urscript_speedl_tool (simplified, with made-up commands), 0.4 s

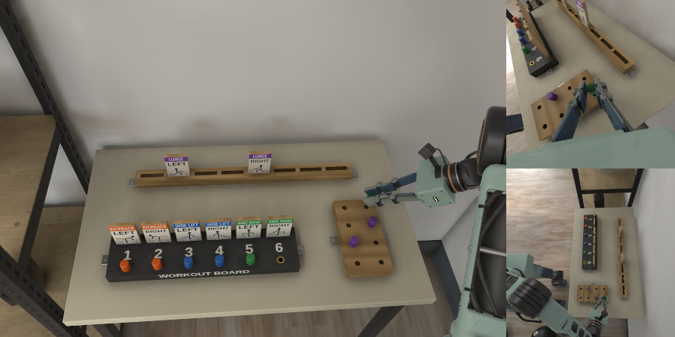R 321 853 566, -69 69 20, 28 1 96, 18. Base. Camera 1757, 3 80 60, 100 -3 0

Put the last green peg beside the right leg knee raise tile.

speedl(in_tool([0.132, -0.115, 0.010, 0.00, 0.00, 0.00]), a=5)
rq_move(255)
set_base([0.000, 0.000, 0.000])
